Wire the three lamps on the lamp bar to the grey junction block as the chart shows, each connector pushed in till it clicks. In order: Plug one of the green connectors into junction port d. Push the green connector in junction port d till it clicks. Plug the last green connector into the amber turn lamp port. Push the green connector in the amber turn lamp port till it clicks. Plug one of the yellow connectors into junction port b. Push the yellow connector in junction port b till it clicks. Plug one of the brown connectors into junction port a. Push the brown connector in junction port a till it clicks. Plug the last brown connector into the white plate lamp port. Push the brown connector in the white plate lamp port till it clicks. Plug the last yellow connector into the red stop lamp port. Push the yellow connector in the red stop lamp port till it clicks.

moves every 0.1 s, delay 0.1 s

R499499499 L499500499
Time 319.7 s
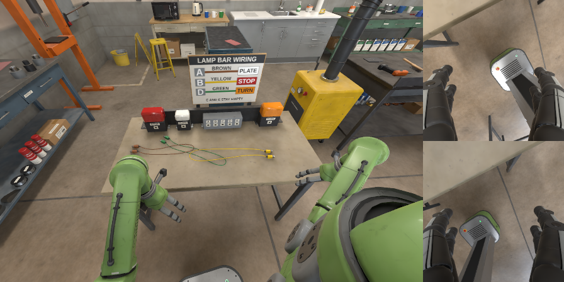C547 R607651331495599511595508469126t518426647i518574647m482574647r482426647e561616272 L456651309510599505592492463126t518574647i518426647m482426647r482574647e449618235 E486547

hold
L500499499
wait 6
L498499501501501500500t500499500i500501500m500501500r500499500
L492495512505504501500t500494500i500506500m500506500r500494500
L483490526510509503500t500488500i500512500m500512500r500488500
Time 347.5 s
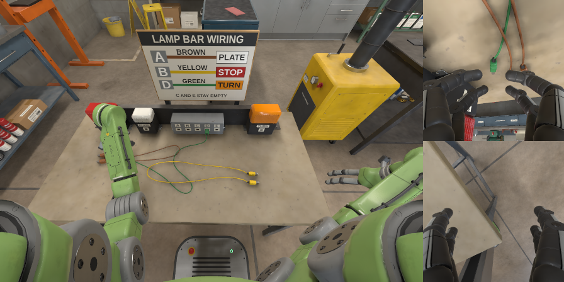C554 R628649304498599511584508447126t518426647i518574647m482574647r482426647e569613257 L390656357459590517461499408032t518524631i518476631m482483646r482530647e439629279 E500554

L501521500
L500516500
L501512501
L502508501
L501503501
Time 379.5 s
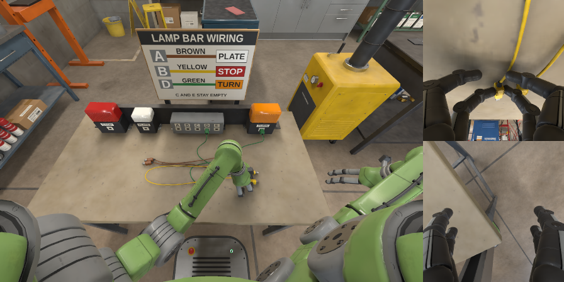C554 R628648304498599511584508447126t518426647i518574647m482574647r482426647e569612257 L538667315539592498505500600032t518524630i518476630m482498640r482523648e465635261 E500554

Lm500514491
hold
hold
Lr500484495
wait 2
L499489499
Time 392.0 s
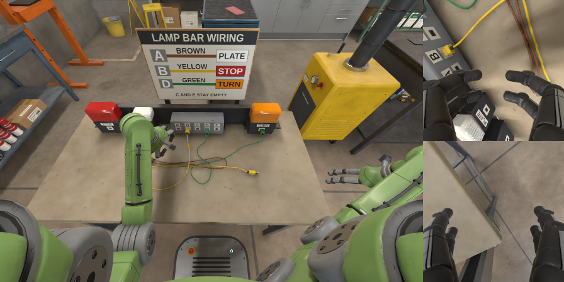C554 R628648304498599511584508447126t518426647i518574647m482574647r482426647e569612257 L448649353500592540455535418032t518524630i518476630m482476631r482524630e450625258 E500554

L485505490487475516500e507491519
L484506490488475516500e507491522
L484506490488475516500
L486505492489479514500
L489504494492484510500
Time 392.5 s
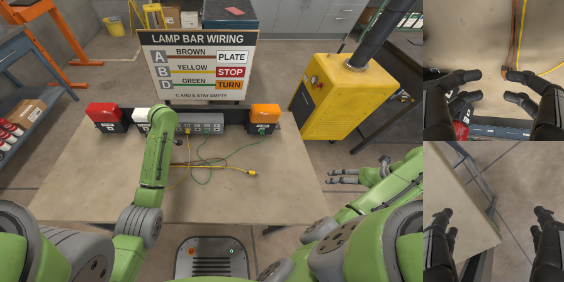C554 R628648304498599511584508447126t518426647i518574647m482574647r482426647e569612257 L438653348461592509492506401032t518524630i518476630m482476631r482524630e454620268 E500554

L494502496496491506500
L498500497498496502500
hold
hold
L499500499
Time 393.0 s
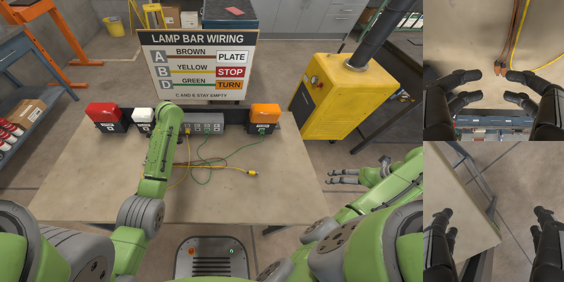C554 R628648304498599511584508447126t518426647i518574647m482574647r482426647e569612257 L436654346454589498503500400032t518524630i518476630m482476631r482524630e455617273 E500554

hold
L499500500
L499501500
hold
L499500499
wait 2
Lm500507503r500493503
hold
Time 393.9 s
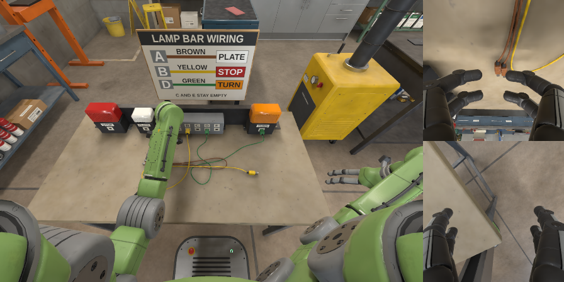C554 R628648304498599511584508447126t518426647i518574647m482574647r482426647e569612257 L436654346454589498503500400032t518524630i518476630m482476631r482524630e455617273 E500554

Lm500507503r500493503
Lm500507502r500495503
Lm500507502r500498503
Lm500507502r500501503
Lm500507502r500503504
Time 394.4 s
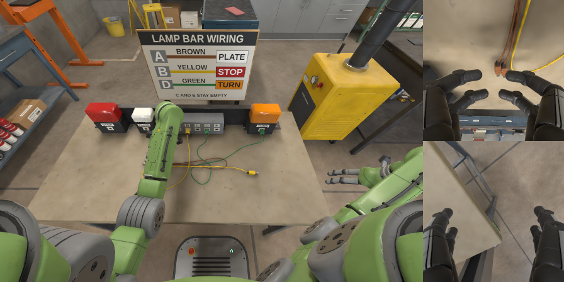C554 R628648304498599511584508447126t518426647i518574647m482574647r482426647e569612257 L436654346454589498503500400032t518524630i518476630m482486635r482516635e455617273 E500554

Lm500504503r500503504
Lm500501503r500503504
Lm500498504r500504504
Lm500497504r500505504
Lm500496503r500505503
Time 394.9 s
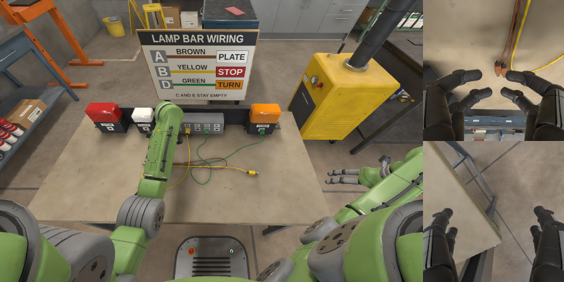C554 R628648304498599511584508447126t518426647i518574647m482574647r482426647e569612257 L436654346454589498503500400032t518524630i518476630m482490639r482521641e455617273 E500554

L500501499m500496503r500505503
L504506501501497498500m500496503r500505503
L508512502501494496500m500496503
L510516503501493495500m500496503
L509516503501494495500m500498502
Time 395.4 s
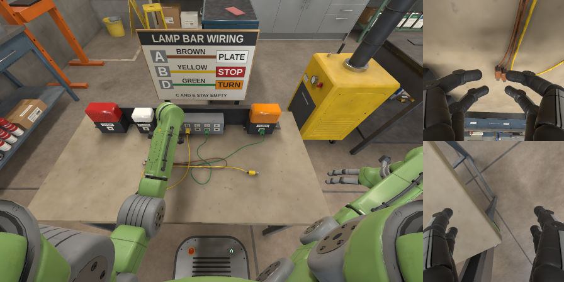C554 R628648304498599511584508447126t518426647i518574647m482574647r482426647e569612257 L438657347456590497508500400032t518524630i518476630m482484645r482529646e455617274 E500554

L505517502501496496500
L501516500
L500514499
L498510499
L493505498
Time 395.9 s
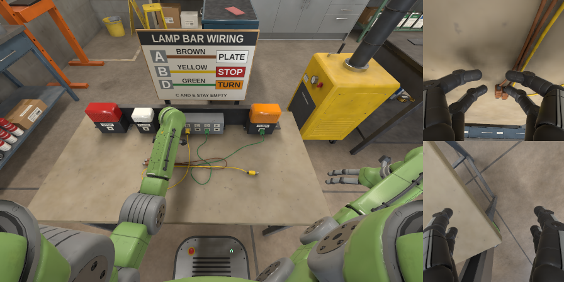C554 R628648304498599511584508447126t518426647i518574647m482574647r482426647e569612257 L441666348461592495514500401032t518524630i518476630m482482647r482529647e455619275 E500554

L487501497500500500500
L484500497
L485500497
L491500497
L497500498
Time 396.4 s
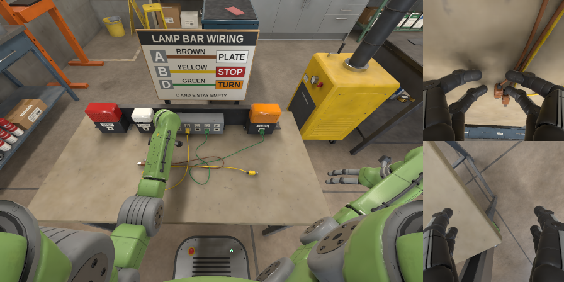C554 R628648304498599511584508447126t518426647i518574647m482574647r482426647e569612257 L435667347461592495514500401032t518524630i518476630m482482647r482529647e453620274 E500554

hold
hold
hold
L499500499
L496500499
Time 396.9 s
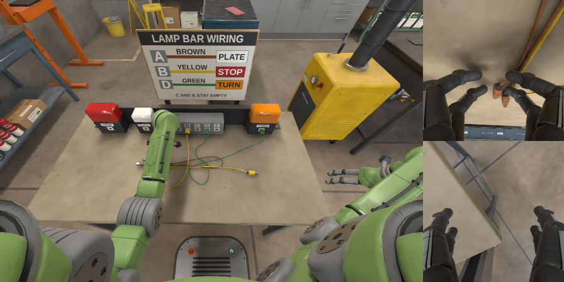C554 R628648304498599511584508447126t518426647i518574647m482574647r482426647e569612257 L434667347461592495514500401032t518524630i518476630m482482647r482529647e453620274 E500554

L493500499
L494500500
hold
hold
hold
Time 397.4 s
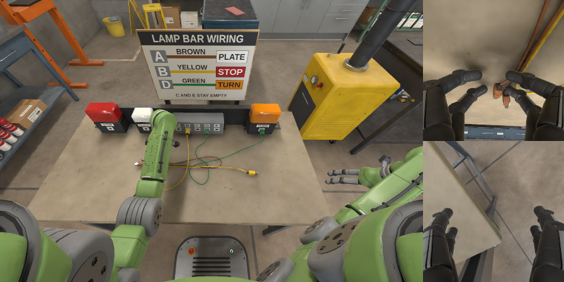C554 R628648304498599511584508447126t518426647i518574647m482574647r482426647e569612257 L433668347461592495514500401032t518524630i518476630m482482647r482529647e452620274 E500554

Lm500516494r500492502
Lr500489500
Lm500516493r500488499
Lm500515491r500486497
Lm500515491r500485496
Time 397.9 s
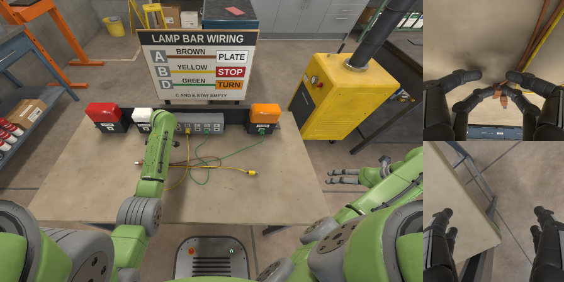C554 R628648304498599511584508447126t518426647i518574647m482574647r482426647e569612257 L433668347461592495514500401032t518524630i518476630m482496642r482522648e452620274 E500554

Lm500514491
Lm500514491
hold
hold
hold
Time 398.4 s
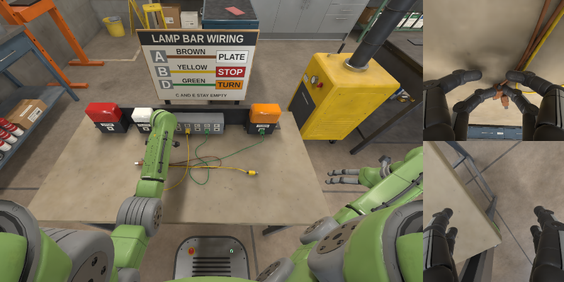C554 R628648304498599511584508447126t518426647i518574647m482574647r482426647e569612257 L433668347461592495514500401032t518524630i518476630m482498640r482523648e452620274 E500554

hold
hold
hold
hold
hold
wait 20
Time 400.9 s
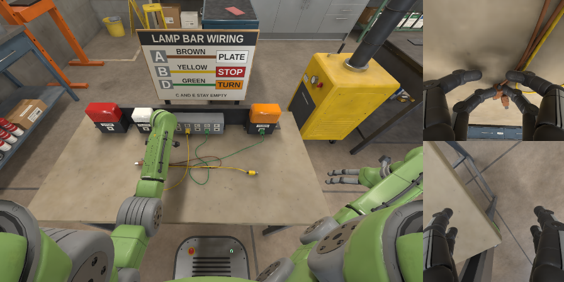C554 R628648304498599511584508447126t518426647i518574647m482574647r482426647e569612257 L433668347461592495514500401032t518524630i518476630m482498639r482523648e452620274 E500554

hold
hold
hold
hold
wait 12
L499490499
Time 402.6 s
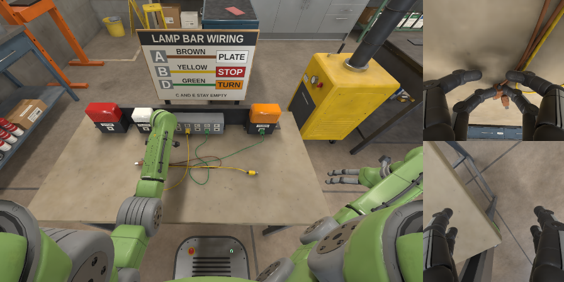C554 R628648304498599511584508447126t518426647i518574647m482574647r482426647e569612257 L433668347461592495514500401032t518524630i518476630m482498639r482523648e452620274 E500554

L500480499
L504474500502503497500
L507474501505507495500
L508480502509514490500
L508489501512519486500
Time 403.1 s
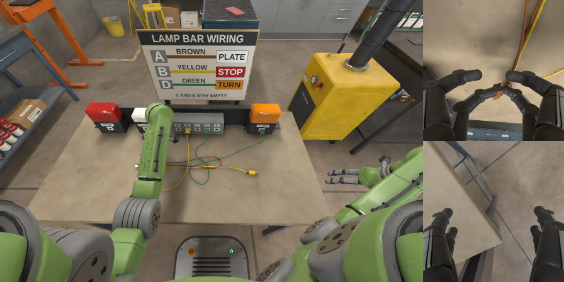C554 R628648304498599511584508447126t518426647i518574647m482574647r482426647e569612257 L435657348466594502506505400032t518524630i518476630m482499639r482523648e452617272 E500554

L508494501513522484500
L509495502514522484500
L510497503514522484500
L511497503514522484500
L511497503514522484500
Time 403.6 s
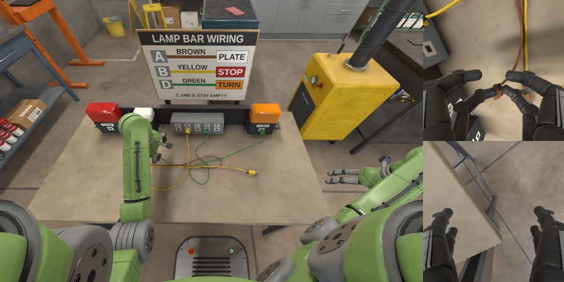C554 R628648304498599511584508447126t518426647i518574647m482574647r482426647e569612257 L441654350500594533473532409032t518524630i518476630m482499639r482523648e449623260 E500554

L511497503514522483500
L511498504514523483500
L511498504515523484500
L511498504515522484500
L511498504514522484500
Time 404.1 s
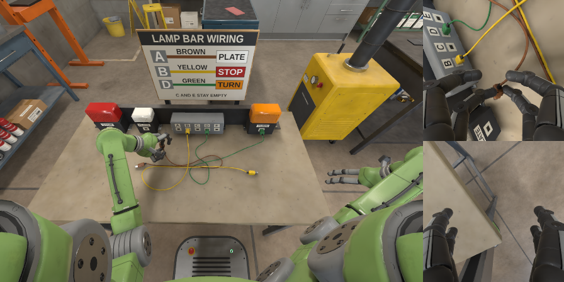C554 R628648304498599511584508447126t518426647i518574647m482574647r482426647e569612257 L449652353543577547455564438032t518524630i518476630m482499639r482523648e447627255 E500554

L511498505514523484500
L511498505514523483500
L510499505514522483500
L510500506514521484500
L510503509512519486500
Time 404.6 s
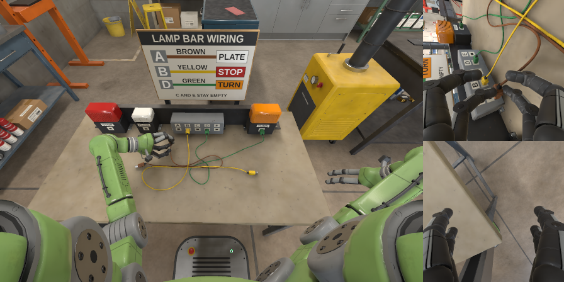C554 R628648304498599511584508447126t518426647i518574647m482574647r482426647e569612257 L456651356580547537459588476032t518524630i518476630m482499639r482523648e442629263 E500554

L510506512510515489500
L506509513505508494500
L502512512
L500508507
hold
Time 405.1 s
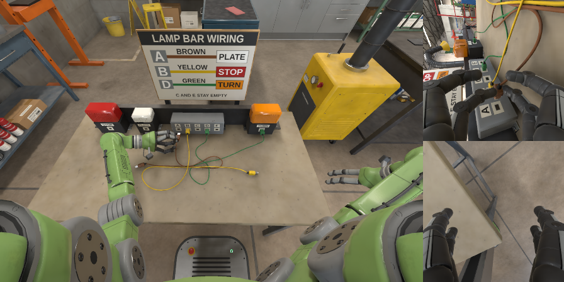C554 R628648304498599511584508447126t518426647i518574647m482574647r482426647e569612257 L460655362591532526469595493032t518524630i518476630m482499639r482523648e436628276 E500554

L500499499
hold
hold
L500499500501500500500
L499499502501498500500
L498500507500495499500
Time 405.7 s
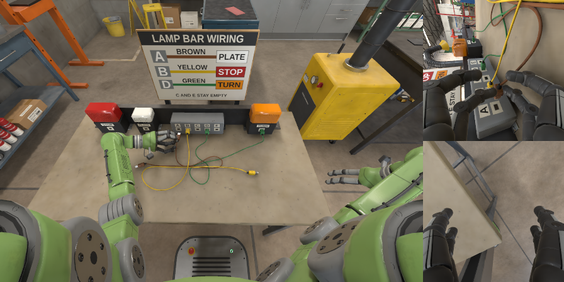C554 R628648304498599511584508447126t518426647i518574647m482574647r482426647e569612257 L460656362591532527469595493032t518524630i518476630m482499639r482523648e436628276 E500554

L498500510499492498500
L498500511499491498500
L499500510500492499500
L500501507500496500500
L501501505
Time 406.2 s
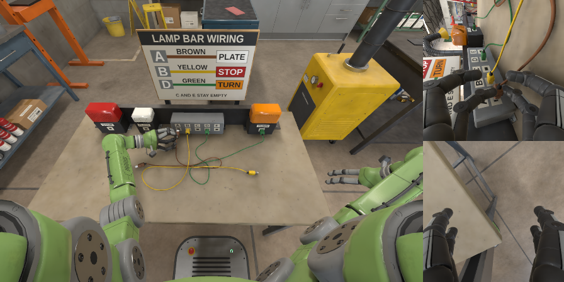C554 R628648304498599511584508447126t518426647i518574647m482574647r482426647e569612257 L459656368588530537472595488032t518524630i518476630m482499639r482523648e436629275 E500554

L502501505
L502500504
L501500503
L500499504
L500499505
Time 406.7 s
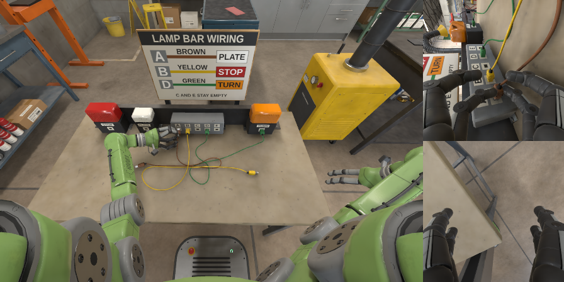C554 R628648304498599511584508447126t518426647i518574647m482574647r482426647e569612257 L459657371587531538472595488032t518524630i518476630m482499638r482523648e436629277 E500554

Re500499500 L501499505e499503504
L501499504
L501499503
hold
hold
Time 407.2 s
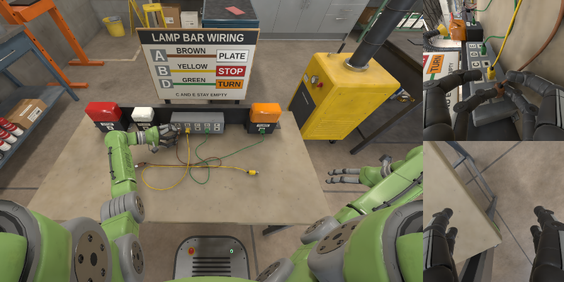C554 R628647304498599512584508447126t518426647i518574647m482574647r482426647e569611258 L460655373587531538472595488032t518524630i518476630m482500638r482524648e436629279 E500554

hold
Lm500491506r500504500
Lm500485507r500507500
Lm500484507r500510500
Lm500485505r500506500
L500499499m500494503r500501499
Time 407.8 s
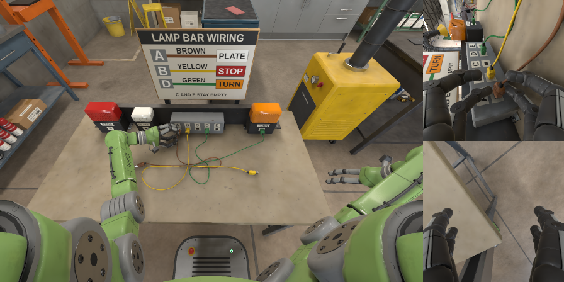C554 R628647304498599511584508447126t518426647i518574647m482574647r482426647e569611257 L460656373587531538472595488032t518524630i518476630m482489644r482530649e436629279 E500554

Lm500499502r500498499
Lm500503500
Lm500503500r500499499
Lr500499499
hold
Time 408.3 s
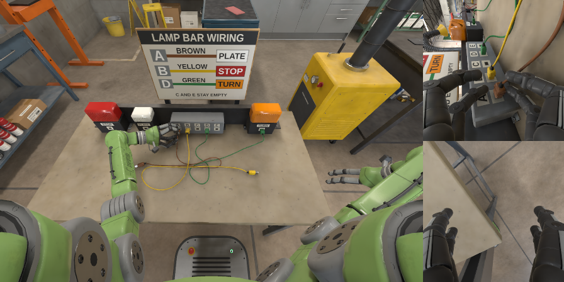C554 R628647304498599511584508447126t518426647i518574647m482574647r482426647e569611257 L460655373587531538472595488032t518524630i518476630m482484646r482530647e436629279 E500554

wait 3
L500499499
hold
hold
L500499498501500501500
L500500493503501505500
L501501488505502510500
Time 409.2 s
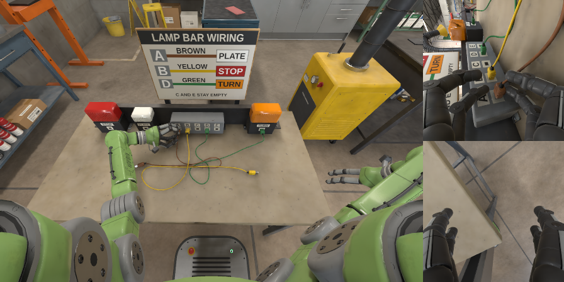C554 R628647304498599511584508447126t518426647i518574647m482574647r482426647e569611257 L460655373587531538470595489032t518524630i518476630m482485647r482529647e436629278 E500554

L501502486506502513500
L501502487506502513500
L501501492503502508500
L500500497501501503500
hold
